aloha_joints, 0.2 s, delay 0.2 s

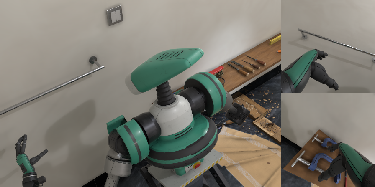R joints -1 38 7 104 37 -53 4, 473 -386 569, -4 2 -100, 100 0 -4, 94, tips 15 -8 124, 24 102 126, 6 102 125, -10 40 66, -21 39 59. L joints 167 144 -137 91 164 -56 -59, 445 504 883, 69 -72 -5, -51 -44 -74, 96, tips 15 12 123, 21 -106 124, 4 -106 125, -13 -107 122, -28 -104 102. Torso joints 129. Camera -564 498 1888, 65 -38 -66, -56 -82 -9
[2.920, 2.507, -2.391, 1.581, 2.864, -0.983, -1.035, 1.00, 0.015, 0.012, 0.123, 0.021, -0.106, 0.124, 0.004, -0.106, 0.125, -0.013, -0.107, 0.122, -0.028, -0.104, 0.102, -0.025, 0.665, 0.124, 1.818, 0.646, -0.922, 0.075, 0.98, 0.015, -0.008, 0.124, 0.024, 0.102, 0.126, 0.006, 0.102, 0.125, -0.010, 0.040, 0.066, -0.021, 0.039, 0.059, 0.129]

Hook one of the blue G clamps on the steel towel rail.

[2.920, 2.507, -2.391, 1.581, 2.864, -0.983, -1.035, 1.00, 0.015, 0.012, 0.123, 0.021, -0.106, 0.124, 0.004, -0.106, 0.125, -0.013, -0.107, 0.122, -0.028, -0.104, 0.102, -0.022, 0.656, 0.110, 1.788, 0.641, -0.894, 0.062, 0.98, 0.015, -0.007, 0.124, 0.024, 0.102, 0.126, 0.006, 0.102, 0.125, -0.010, 0.041, 0.066, -0.021, 0.039, 0.060, 0.129]
